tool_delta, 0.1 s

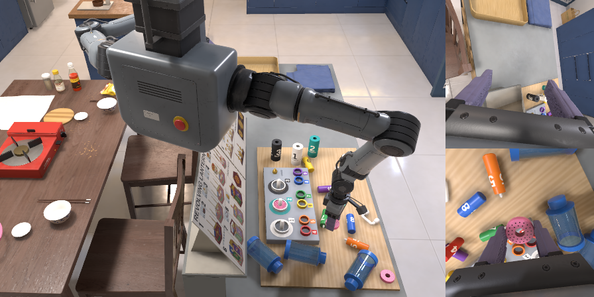R 370 1162 939, 0 100 0, -55 0 -84, 49. L -96 846 1639, 54 76 35, 83 -43 -34, 94. Base. Camera 1304, -2 65 76, 100 2 0

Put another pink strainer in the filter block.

R443516490499500519494 L500500500 B500500500
